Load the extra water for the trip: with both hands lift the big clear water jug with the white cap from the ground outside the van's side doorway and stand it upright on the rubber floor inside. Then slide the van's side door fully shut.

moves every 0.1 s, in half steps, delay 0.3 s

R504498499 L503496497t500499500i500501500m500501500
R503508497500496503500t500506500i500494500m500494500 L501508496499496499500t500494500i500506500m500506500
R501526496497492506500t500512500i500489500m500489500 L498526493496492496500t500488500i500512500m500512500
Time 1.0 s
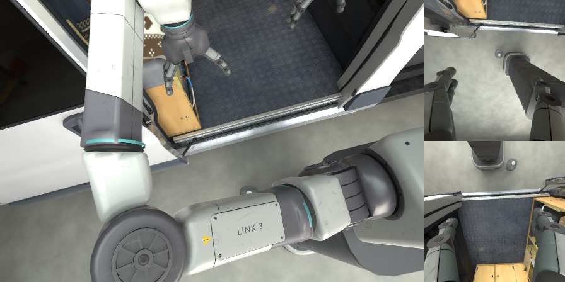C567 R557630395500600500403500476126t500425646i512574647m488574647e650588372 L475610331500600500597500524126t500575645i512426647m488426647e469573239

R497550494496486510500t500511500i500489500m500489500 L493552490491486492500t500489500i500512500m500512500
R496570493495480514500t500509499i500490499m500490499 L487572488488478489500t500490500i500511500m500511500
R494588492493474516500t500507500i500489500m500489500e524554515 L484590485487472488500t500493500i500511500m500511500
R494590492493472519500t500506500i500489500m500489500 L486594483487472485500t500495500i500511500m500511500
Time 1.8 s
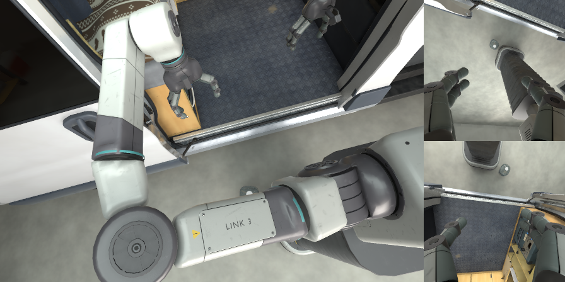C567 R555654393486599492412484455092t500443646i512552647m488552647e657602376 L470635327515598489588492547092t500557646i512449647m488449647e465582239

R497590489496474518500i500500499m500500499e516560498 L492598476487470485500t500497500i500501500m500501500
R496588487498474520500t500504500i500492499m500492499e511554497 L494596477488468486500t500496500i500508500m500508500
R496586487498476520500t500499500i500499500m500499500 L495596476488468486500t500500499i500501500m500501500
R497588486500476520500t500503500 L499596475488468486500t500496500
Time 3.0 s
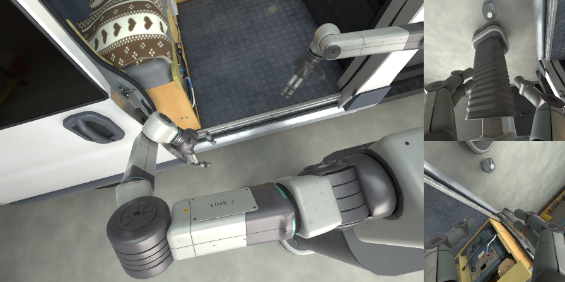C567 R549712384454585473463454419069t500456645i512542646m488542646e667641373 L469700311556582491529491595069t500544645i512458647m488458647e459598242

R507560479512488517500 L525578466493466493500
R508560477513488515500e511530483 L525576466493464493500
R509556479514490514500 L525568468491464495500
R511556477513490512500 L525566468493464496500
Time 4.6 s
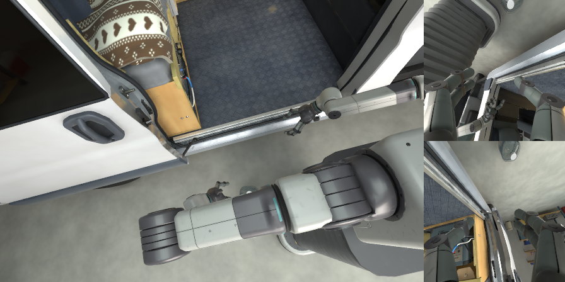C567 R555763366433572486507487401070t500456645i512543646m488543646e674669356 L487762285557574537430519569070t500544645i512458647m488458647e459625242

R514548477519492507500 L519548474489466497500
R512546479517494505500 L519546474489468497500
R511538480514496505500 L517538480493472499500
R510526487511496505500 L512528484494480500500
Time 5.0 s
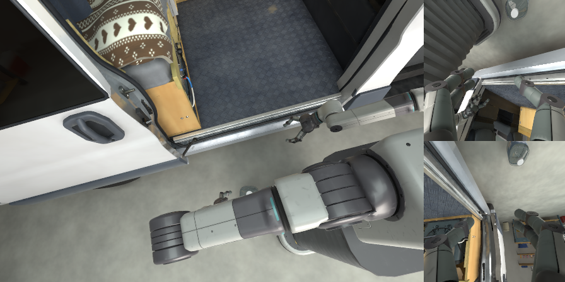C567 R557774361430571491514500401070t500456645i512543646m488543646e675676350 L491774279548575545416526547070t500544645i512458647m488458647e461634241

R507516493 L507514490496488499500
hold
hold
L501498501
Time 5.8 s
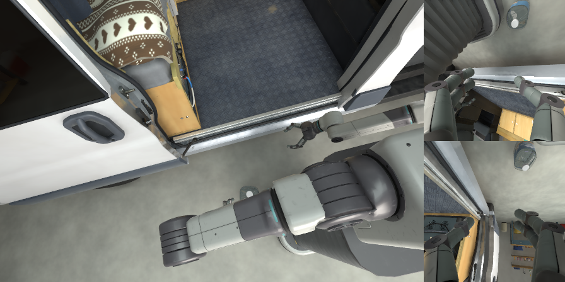C567 R559783358428569495517510402070t500456645i512543646m488543646e674682342 L494782275541577549409530528070t500544645i512458647m488458647e464641239

hold
hold
hold
R501502499 L501500499
R501508499e499510501 L501508499e501510496
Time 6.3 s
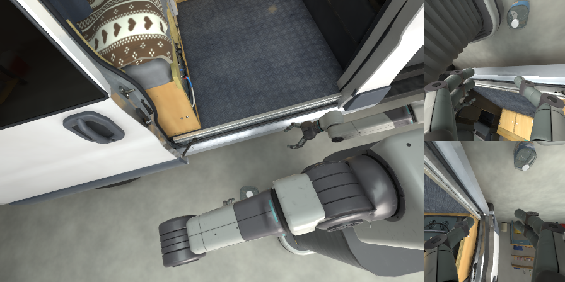C567 R559782358428569495517510402070t500456645i512543646m488543646e675682342 L494782275541577549409530528070t500544645i512458647m488458647e463641239

R501518499e500520506 L503518500e501522493
R501530499e500532508 L504530499e501534493
R501538499e499540507 L503536500e501540496
R504548499e496544507 L501546499e504548496
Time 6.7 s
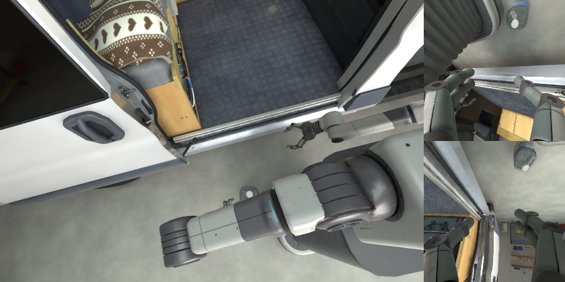C567 R559784357428569495517510402070t500456645i512543646m488543646e674683342 L494784275540577549409530528070t500544645i512458647m488458647e464642238

R503550500e492544506 L501550499e506552494
R501546499e496544504 L501544499e504546496
R499536499e501544504 L500536500499500501500e500538500
R501538499e504544504 L503536500e499538501
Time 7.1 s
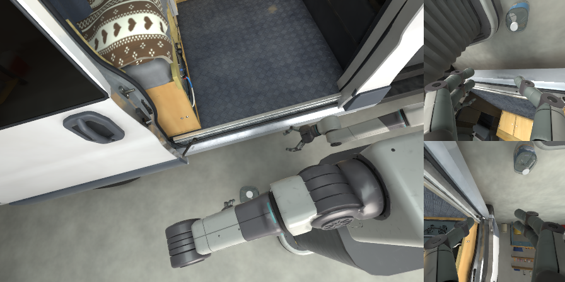C567 R559793357428569495517510402070t500456645i512543646m488543646e674691344 L494792275541577549409530528070t500544645i512458647m488458647e464651237

R503540500e504546504 L503538497e500542500
R503540500e504546504 L500538500e500542500
R501536499e506544506 L501536499e499540501
R501538499e504546504 L501538499e499542504
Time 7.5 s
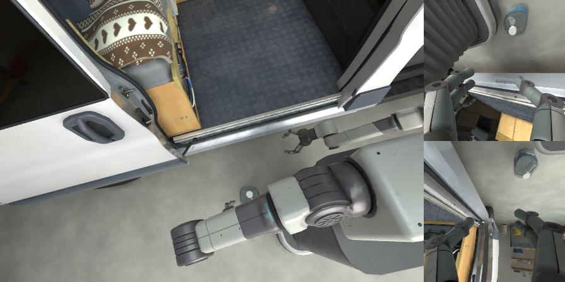C567 R559804357428569495517510402070t500456645i512543646m488543646e673700345 L494803274540578549409530528070t500544645i512458647m488458647e465661236

R501538499e504544504 L501536499e500540503
R503538500e503544506 L501538499e501542501
R503538500500500500500e503544506 L503538500e500542503
R501538499e503546506 L503536500e500540503
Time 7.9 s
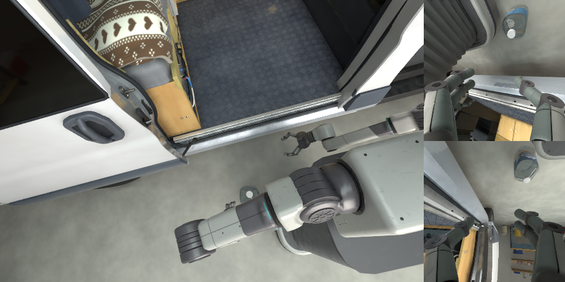C567 R559813357428569495517510402070t500456645i512543646m488543646e674711346 L494813274540578549409530528070t500544645i512458647m488458647e465670237

R500536500e506546506 L503536500e499540504
R500534500e506546506 L501536499e499540504
R500536500e504546507 L500538500e500542503
R503540500e503546508 L501538499e500542503
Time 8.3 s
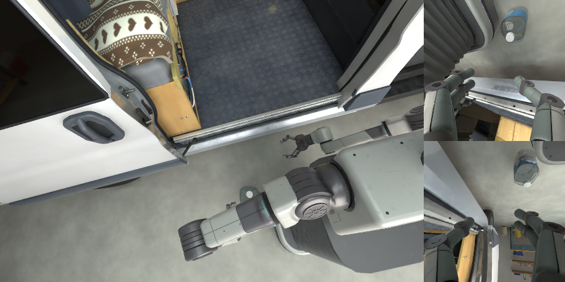C567 R560822357428569495517510402070t500456645i512543646m488543646e675721347 L494820274540578549409530528070t500544645i512458647m488458647e465679237

R501536501e504544510 L501536499e500540503
R503528500e509544511 L501530501e497534506
R500516500e512536514 L501518501e494524506
R500506500501500501500e506518511 L500508503e499512499
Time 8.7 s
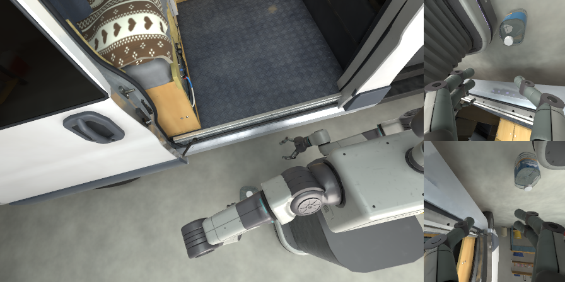C567 R560831357428569495517510402070t500456645i512543646m488543646e676731348 L494830274540578549409530528070t500544645i512458647m488458647e465688238

R501500501 L500500500501500501500
hold
hold
hold
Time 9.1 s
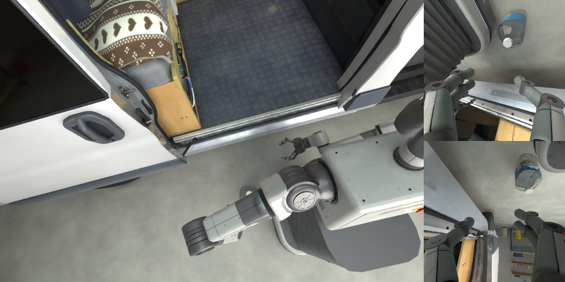C567 R559834358428569495517511402070t500456645i512543646m488543646e678738351 L494834275540577549409530528070t500544645i512458647m488458647e464693239

hold
R501502499 L504502499
R501510499e497512503 L503510497e503514497
R501522496e499524507 L501520496e503524497
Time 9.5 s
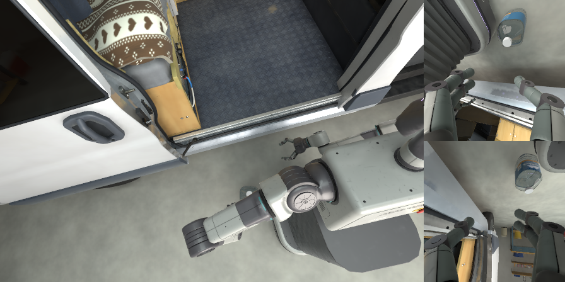C567 R559835357428569495517511402070t500456645i512543646m488543646e678738351 L494834275540577549409529528070t500544645i512458647m488458647e464693238

R503534494499500499500e503538511 L501530496499500499500e503532500
R501540499e503546511 L501536499e501540501
R501548499e500552508 L503546497e506550500
R501550499e500554508 L503550497e507552501
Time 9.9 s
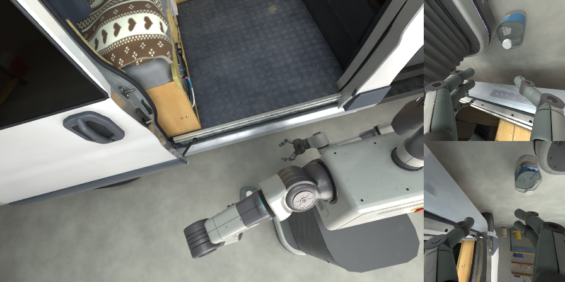C567 R560839357428569495517511402070t500456645i512543646m488543646e678740351 L494838274540577549409530528070t500544645i512458647m488458647e465696238

R501546499499500501500e503554508 L501546499e504548504
R501540499e506552511 L501540499500500500500e500542506
R501540499e504552513 L501538499e500542506
R500540497e504550513 L501538499e500540506
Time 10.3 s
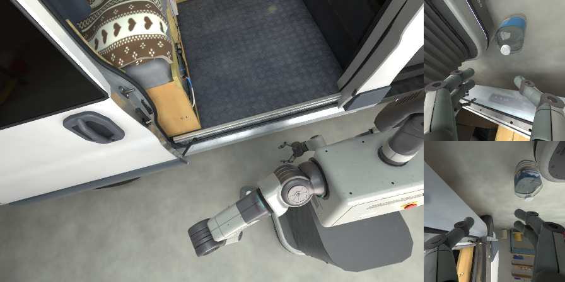C567 R560849357428570495517510402070t500456645i512543646m488543646e678752353 L494847274541577548409530528070t500544645i512458647m488458647e466706238

R501538499e506552514 L501538499e499540507
R501540499e509552514 L503538497e499540510
R501540499e506554514 L501540499500500500500e499542510
R501540499e506552514 L500540500e502542507
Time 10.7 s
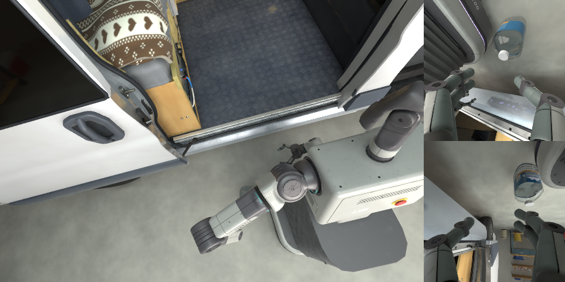C567 R560859356428569494517509402070t500456645i512543646m488543646e679763356 L494858274541578548409531528070t500544645i512458647m488458647e466716239

R501538499e507554515 L501538499e500540508
R500536500e507554515 L501536499e499538510
R500538500e505554515 L501538499e502542507
R501538499e506554517 L501538501e503542506
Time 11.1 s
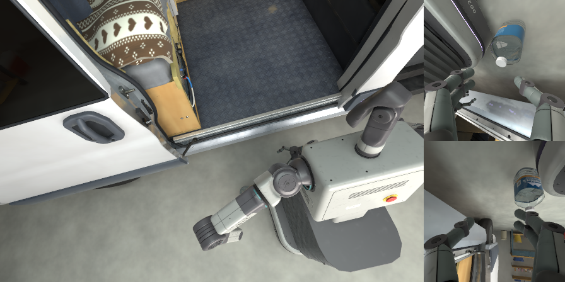C567 R560868356428569494517509402070t500456645i512543646m488543646e681775359 L494866274541578548409531528070t500544645i512458647m488458647e466725241

R500536500e507554518 L500536500e503540506
R501536501e506554517 L501536501e504540504
R501538501e506556517 L500538500e509542503
R500534503e507556518 L500536503501500501500e509540503
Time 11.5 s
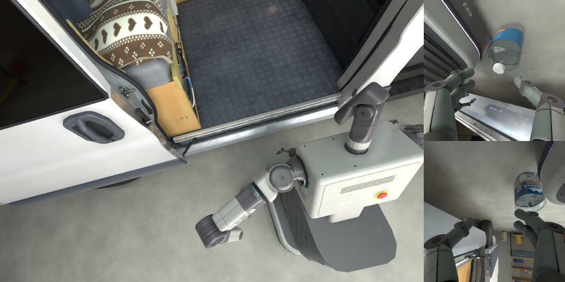C567 R560878356428569494517509402070t500456645i512543646m488543646e683787362 L494876274541578548409531528070t500544645i512458647m488458647e466734242

R500526503e509552522 L500528503e508534500
R500516503503500500500e509544522 L500520503e511526497
R500504503e504524513 L500508503503500500500e515516490
R499496504501500501500e499504504
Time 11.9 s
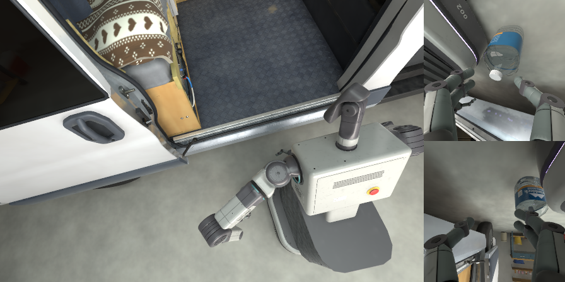C567 R560886357428569494517509402070t500456645i512543646m488543646e685799366 L494885274541578548409530528070t500544645i512458647m488458647e468742243

Re496496499
L501500499
hold
hold
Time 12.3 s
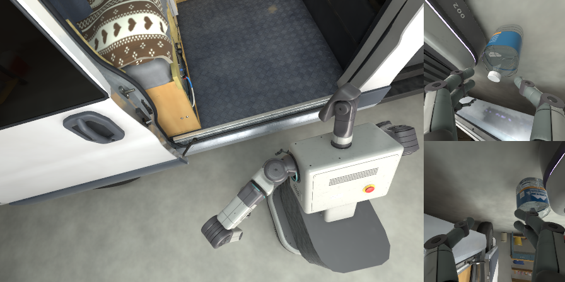C567 R559886358428569495517511402070t500456645i512543646m488543646e687804369 L494886275541577549409530528070t500544645i512458647m488458647e470746241

R501500499 L500518500500504503500
L499540504500510506500
L497562506500516511500
L496584507499520513500
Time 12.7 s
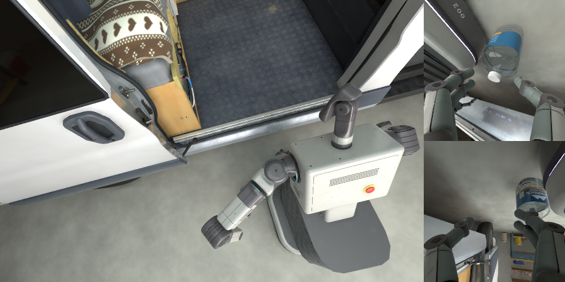C567 R559887358428569495517511402070t500456645i512543646m488543646e686804369 L494887275541577549409530528070t500544645i512458647m488458647e471746241

L497598509499520513500
L495602509500520511500
L499602507499516510500
L500600508499510507500
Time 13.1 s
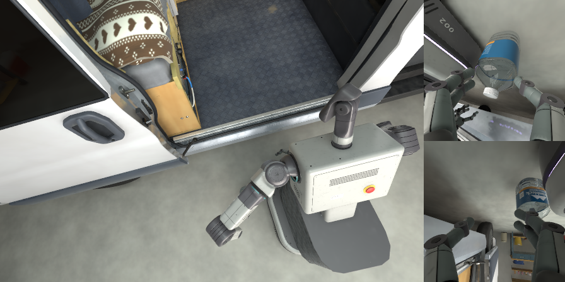C567 R559887358428569495517511402070t500456645i512543646m488543646e686804369 L493903277540580544411523540070t500544645i512458647m488458647e473758243

L507596515499506504500
L515588528
L518560536
L521534539
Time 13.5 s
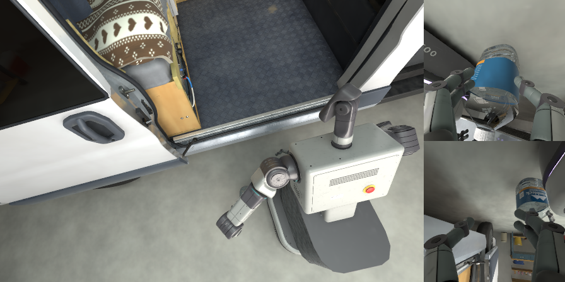C567 R559887358428569495517511402070t500456645i512543646m488543646e686804369 L493926278540582541415518549070t500544645i512458647m488458647e481781249

L520516534
L521506536m500501500
L528502549501496499500m500504500
L535500562503492500500i500501500m500503501
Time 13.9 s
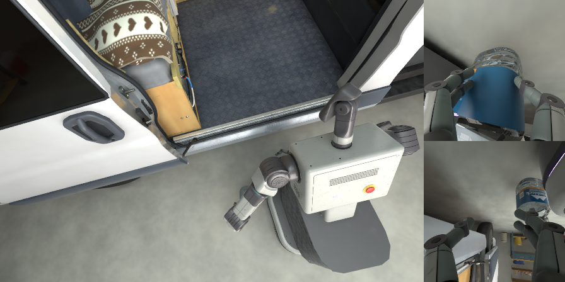C567 R559887358428569495517511402070t500456645i512543646m488543646e686804369 L497938285540583539415517550071t500544645i512458647m488455647e490796258

L537498571503490500500t500494500i500503499m500510501
R501498499 L540498574504488499500t500488499i500507499m500516501
L544500581504488499500t500483499i500511499m500521501
L547502587504488499500
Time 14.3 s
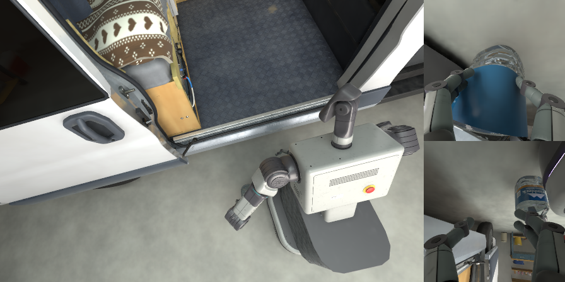C567 R559887357428569495517511402070t500456645i512543646m488543646e686804369 L502939291539583539414517548077t500546645i512458647m488445645e490796258

L551504594504490499500t500491500i500502500m500521502
L553506601506490497500t500497501i500499500m500518502
L497498494500500500500i500499500
Lt500498502m500519503
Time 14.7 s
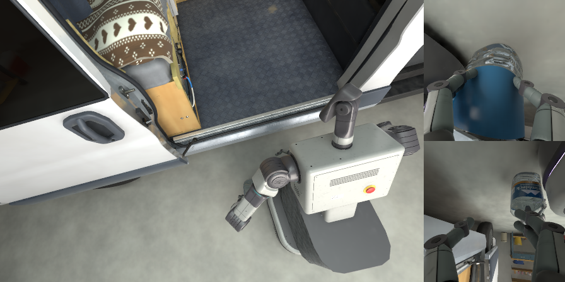C567 R559887357428569495517511402070t500456645i512543646m488543646e686804369 L507938300535584541411517542072t500540644i512463646m488440644e491796257

R499498499 Lm500514502
Lt500495500i500505500m500510501
R500496497 L499496501m500509500
L497496500t500505500i500496500m500505500
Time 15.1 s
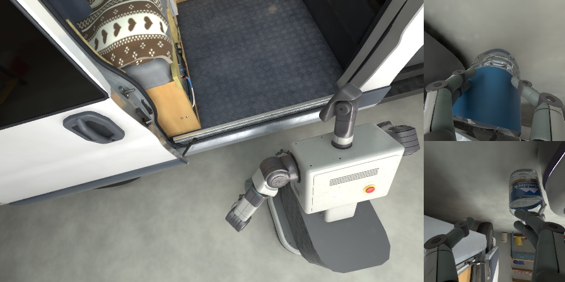C567 R560887358428569495517510402070t500456645i512543646m488543646e687804369 L507938301536584541411517542064t500538645i512462646m488453646e491795257

Lt500509500i500492500m500503500
R500498500
R501498501 Lt500504500m500503500
L500498503m500504500
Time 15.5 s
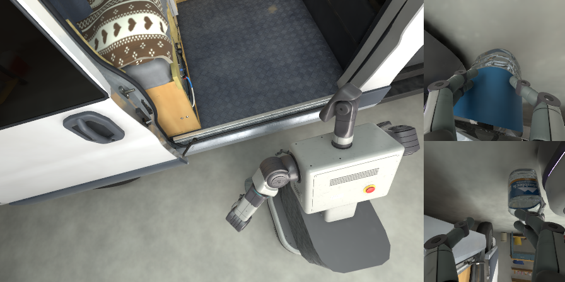C567 R559887357428569495517511402070t500456645i512543646m488543646e686804369 L507938301535584541411517542062t500538645i512463646m488455646e491796257

L500510503501502499500
L500526503504506499500m500505500
R501498499 L504530513504506499500
L510524524504504499500
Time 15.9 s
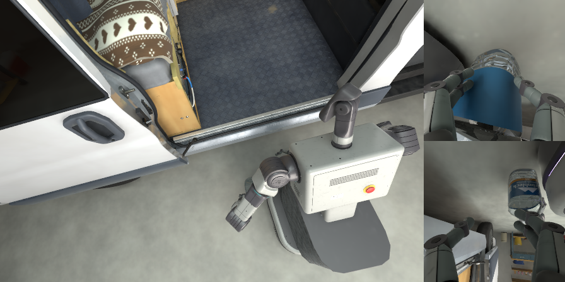C567 R559887357428569495517511402070t500456645i512543646m488543646e686804369 L507938301535584541411517542071t500544645i512457646m488455646e491796257

L509510534
L512498542m500507501
L515494551m500509501
L517494558503492503500m500513501
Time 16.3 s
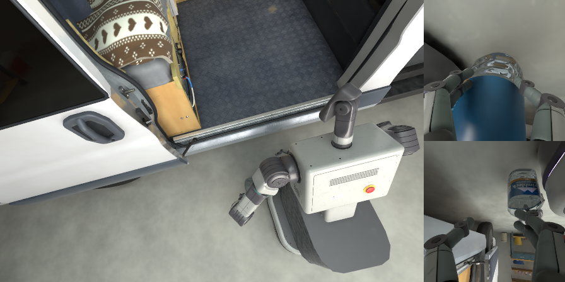C567 R559887357428569495517511402070t500456645i512543646m488543646e686804369 L508944303539583541413517547072t500544645i512457646m488453646e495802263

L514494561503486503500m500520501
L515494562504486501500m500526501
L517494563504486501500m500528501
R500498497 L518496570504486504500t500499501m500532501
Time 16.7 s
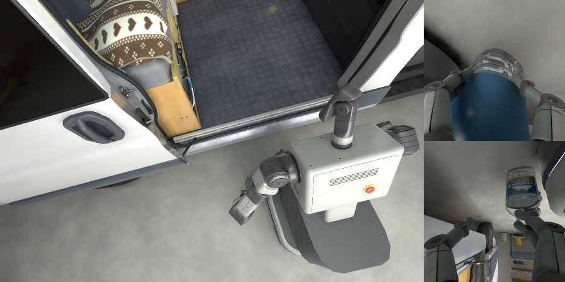C567 R560887357428569495517511402070t500456645i512543646m488543646e686804369 L511944309537583541413516547078t500544645i512457646m488442645e495802265

L518496570504486504500m500534500
L521496573506486503500t500496501m500536499
R500498500 L518496573506488503500m500536498
L518496573504490504500t500492500m500537497
